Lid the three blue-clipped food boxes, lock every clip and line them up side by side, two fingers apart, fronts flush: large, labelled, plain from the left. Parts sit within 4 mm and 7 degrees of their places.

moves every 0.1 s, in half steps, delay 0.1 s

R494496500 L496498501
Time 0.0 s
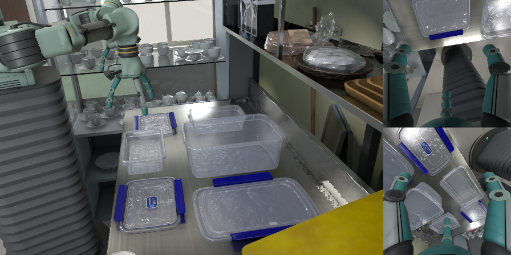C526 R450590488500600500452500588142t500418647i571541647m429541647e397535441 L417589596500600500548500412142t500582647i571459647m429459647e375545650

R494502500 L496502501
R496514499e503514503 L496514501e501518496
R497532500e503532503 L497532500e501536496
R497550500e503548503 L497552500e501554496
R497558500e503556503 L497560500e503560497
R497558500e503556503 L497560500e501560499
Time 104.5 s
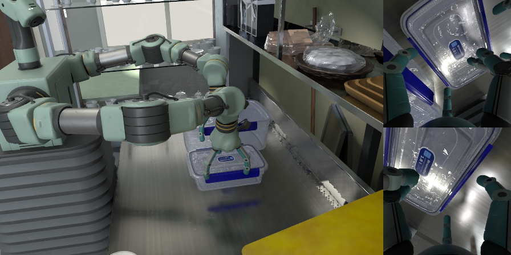C526 R517635467497598521515521403124t500430647i561535647m439535646e470566404 L518631499504597477515477404124t500570647i561465646m439465647e460562556

R496466501
hold
hold
R499496501
hold
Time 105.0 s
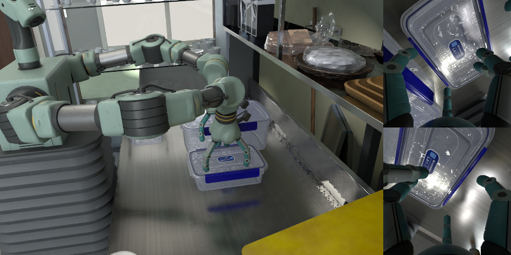C526 R517631467497598521515521403124t500430647i561535647m439535646e470564404 L518631499504597477515477404124t500570647i561465646m439465647e460562556

hold
R496482501 L494480503
R494464503500502500500 L494464506501502499500
R482446510500512500500e496468504 L494444517500510500500
R463438520500522500500e490458499 L491438534500522500500
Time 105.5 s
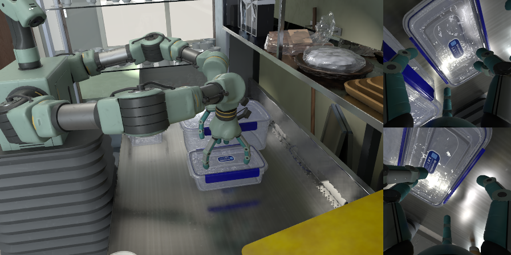C526 R517627467497598521514521403124t500430647i561535647m439535646e469563404 L518627500504597477514477404124t500570647i561465646m439465647e460560556

R438446534500540500500e487464490 L490446555500540500500
R416460547500556500500 L487460569500556500500
R402478558500568500500e496494493 L489478568500570500500
R399490566501574501500e508516508 L491490559499576501500
R399498572501580501500e518522530 L493496544499580501500
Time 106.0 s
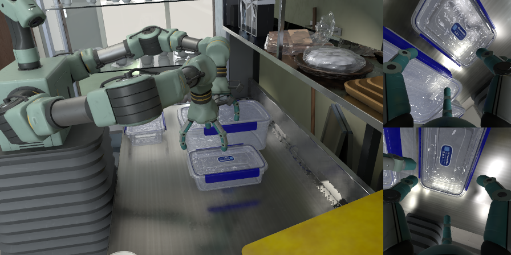C526 R501618476506598521477522405124t500430647i561535647m439535646e466555401 L516618512495597477476477406124t500570647i561465646m439465647e457555561

R399498578503584500500e523510554 L493500533500582500500
R397498583501584499500e527498581 L489498523500582500500
R395496590501582499500e528490605 L482498518500580500500
R397496597500578500500 L472496511500578500500
R398498602501576501500 L465498507500576500500
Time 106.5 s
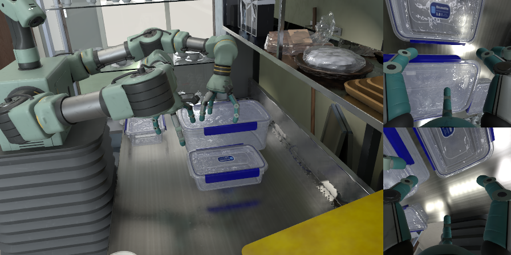C526 R479618495518597514425523438124t500430647i561535647m439535646e471556414 L514618519482597484425476438124t500570647i561465646m439465647e459557556

R404498602503570500500 L453498504500570500500
R412498599501564499500 L443498503500564500500
R429498588501550499500 L431498504500550500500
R446498573500534500500 L421498506500534500500
R467498552500520500500 L426498506500518500500
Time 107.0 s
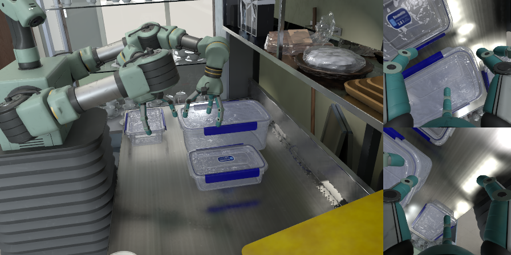C526 R460618517524597505405524482124t500430647i561535647m439535646e473554448 L502618520477597495405477482124t500570647i561465646m439465647e457552559

R483498534 L439498504
L462496501
R499498504
hold
hold
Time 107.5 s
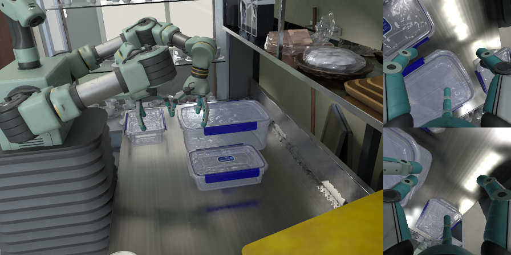C526 R457618523524597503404524487124t500430647i561535647m439535646e471554458 L493618521477597496404477487124t500570647i561465646m439465647e453548569

hold
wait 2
R499498496 L497498497
L499498496
hold
hold
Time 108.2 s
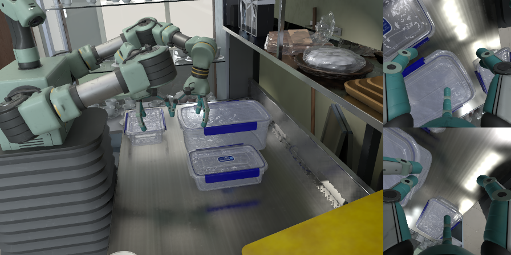C526 R457618523524597503404524487124t500430647i561535647m439535646e471554457 L493618521477597496404476487124t500570647i561465646m439465647e454549569

R497498497
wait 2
B499502500
B496508500
B491519500
L493496504500500500500 B486531500
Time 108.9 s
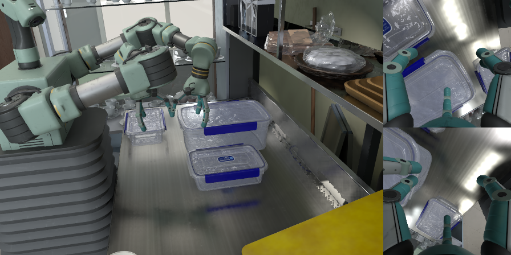C526 R456618523523597504404524487124t500430647i561535647m439535646e469554461 L492618522476597496404476487124t500570647i561465646m439465647e451549572

B482542500
B478550500
B475556500
B474559500
B474559500
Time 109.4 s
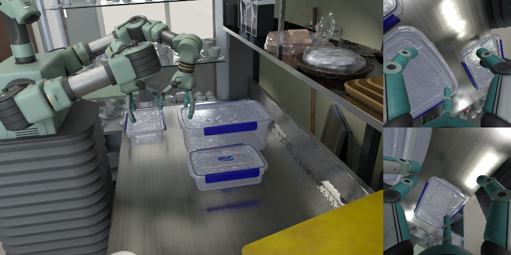C526 R441618548524597503404524487124t500430647i561535647m439535646e454554486 L477618546476597496404476487124t500570647i561465646m439465647e436548597

B474557499
B476552500
B480546500
B484537500
B488527500
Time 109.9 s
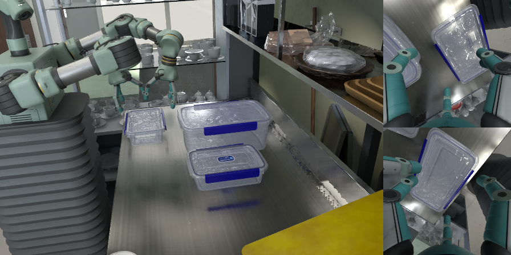C526 R425618574524597503404524487124t500430647i561535647m439535646e439554509 L461618572477597496404476487124t500570647i561465646m439465647e421549620

B493515500
hold
hold
hold
hold
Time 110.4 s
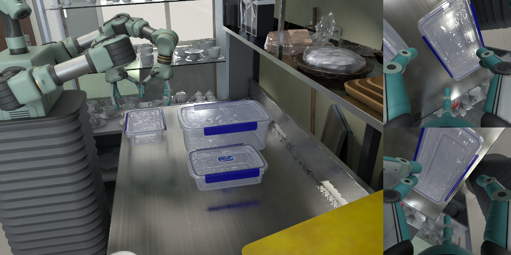C526 R423618577523597503404524487124t500430647i561535647m439535646e437554512 L458618576476597497404476487124t500570647i561465646m439465647e419549624

hold
hold
hold
hold
hold
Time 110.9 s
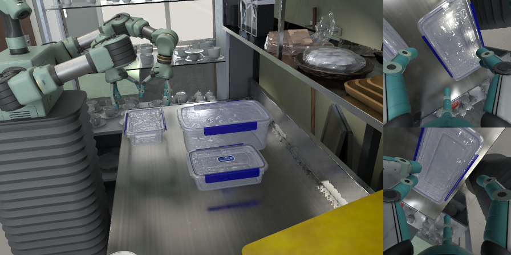C526 R422618579524597503404524487124t500430647i561535647m439535646e436554513 L458618577476597496404476487124t500570647i561465646m439465647e419549624

R499512496 L497512497
R496528499 L496528499
R496552499 L496552499
R497568500 L497570500
R499576499501498499500 L499578499
